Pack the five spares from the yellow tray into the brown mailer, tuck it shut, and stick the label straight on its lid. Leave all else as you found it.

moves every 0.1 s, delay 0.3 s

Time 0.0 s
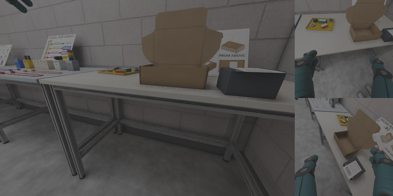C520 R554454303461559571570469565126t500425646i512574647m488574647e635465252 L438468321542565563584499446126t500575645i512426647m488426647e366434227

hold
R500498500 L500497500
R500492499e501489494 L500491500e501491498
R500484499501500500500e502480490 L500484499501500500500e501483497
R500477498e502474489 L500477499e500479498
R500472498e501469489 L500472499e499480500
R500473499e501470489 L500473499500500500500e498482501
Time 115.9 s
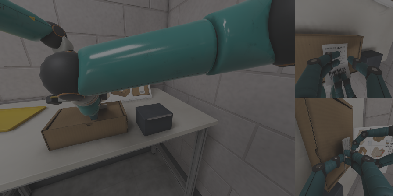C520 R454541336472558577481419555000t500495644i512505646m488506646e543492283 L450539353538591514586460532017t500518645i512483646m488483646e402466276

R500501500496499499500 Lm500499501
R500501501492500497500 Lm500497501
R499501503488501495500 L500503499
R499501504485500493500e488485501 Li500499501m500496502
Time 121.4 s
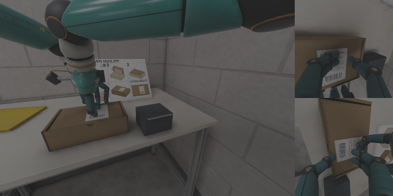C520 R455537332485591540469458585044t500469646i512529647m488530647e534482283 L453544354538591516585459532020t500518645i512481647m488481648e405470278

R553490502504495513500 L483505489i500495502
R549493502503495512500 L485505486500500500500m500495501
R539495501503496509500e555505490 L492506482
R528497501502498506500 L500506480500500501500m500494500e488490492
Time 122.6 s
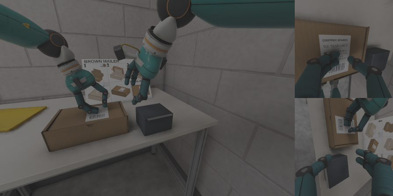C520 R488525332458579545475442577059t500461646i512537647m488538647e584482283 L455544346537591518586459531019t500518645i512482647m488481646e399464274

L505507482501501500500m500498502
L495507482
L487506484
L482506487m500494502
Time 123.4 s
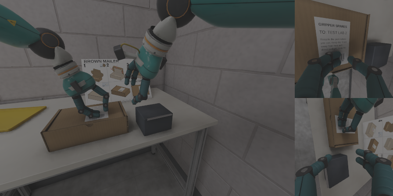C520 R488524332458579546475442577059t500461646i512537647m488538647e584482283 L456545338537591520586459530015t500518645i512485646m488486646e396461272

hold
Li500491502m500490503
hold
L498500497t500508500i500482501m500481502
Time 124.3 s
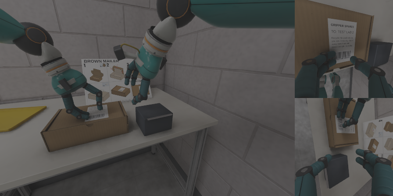C520 R488525332458579545475442577059t500461646i512537647m488538647e584482283 L452542335536591520586459530045t500528646i512466647m488467648e391459268

L471488471512494508500i500509501m500512501
L470492469512493508500m500508500
L471491470512493509500
L471491470512493509500m500502500
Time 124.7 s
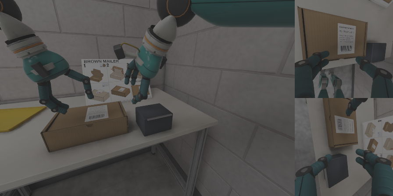C520 R488524332458579546475442577059t500461646i512537647m488538647e584482283 L444531326527590533588463531064t500538645i512458646m488456646e385447259

L473492473512494508500i500501500
L476493477510494507500
L481494483508495506500
L487496488506497504500
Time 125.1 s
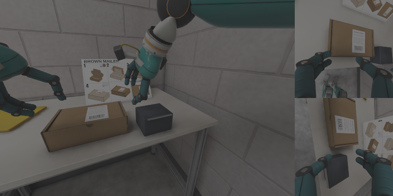C520 R488525332458579545475442577059t500461646i512537647m488538647e584482283 L431527314511585552588468534060t500539645i512461647m488462646e374443243

L492499492503499503500
hold
hold
hold
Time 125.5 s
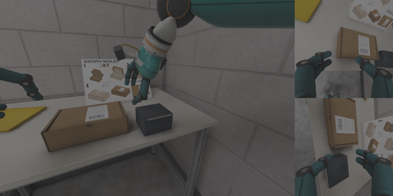C520 R488525332458579545475442577059t500461646i512537647m488538647e584482283 L423525307502579561589470535060t500539645i512462647m488462646e368445232

hold
hold
hold
hold
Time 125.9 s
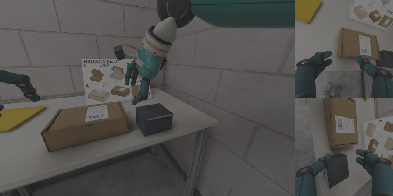C520 R488525332458579545475442577059t500461646i512537647m488538647e584482283 L423525307501579561589471535060t500539645i512462647m488462646e368446231

hold
hold
hold
hold
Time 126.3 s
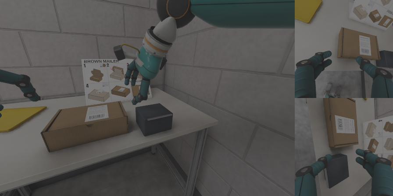C520 R488525332458579545475442577059t500461646i512537647m488538647e584482283 L423525307501579561589471535060t500539645i512462647m488462646e368446231

done
